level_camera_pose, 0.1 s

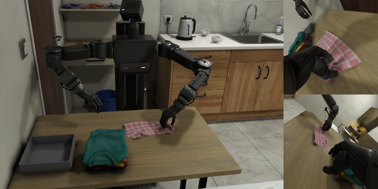R -223 603 1110, 13 99 -3, 97 -14 -21, 39, tips 12 14 104, 18 65 105, 3 65 105, -11 66 102, -24 68 92. L 159 707 1154, 4 100 1, 97 -4 23, 34, tips 12 -16 105, 18 -63 105, 3 -63 105, -11 -63 102, -23 -65 92. Base. Camera 1489, 1 42 91, 100 -2 0
R444651527513599497597486479039t500500500i500500500m500500500r500500500l500500500 L540677538504600501597496523034t500500500i500500500m500500500r500500500l500500500 B500500500

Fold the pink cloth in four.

R444651527514599497597486479039t500501500 L539676538499600500597501523038t500502500i500498500m500498500r500497500l500497500
